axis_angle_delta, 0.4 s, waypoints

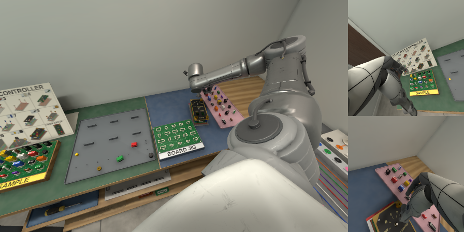R 511 -622 99, 0 0 -100, -10 -99 0, 15, tips 16 29 122, 18 73 124, 7 47 80, -11 44 71. L 579 345 417, 0 0 -100, -100 0 0, 104, tips 9 10 133, 25 -112 135, 6 -113 135, -11 -113 131. Base. Head -39 48. Camera 116 -50 643, 51 -42 -75, -63 -77 0

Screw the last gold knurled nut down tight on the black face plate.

right position: 2.9 12.4 -0.2; rotation: 0.01 -0.01 1.00 26.6; gripper: 1.4; thumb: 0.0 0.0 0.0; index: 0.0 0.0 0.0; middle: 0.0 0.0 0.0; ring: 0.0 0.0 -0.1
left position: 0.0 0.0 0.0
base: 0.0 0.0 0.0
head: 0.1 0.0
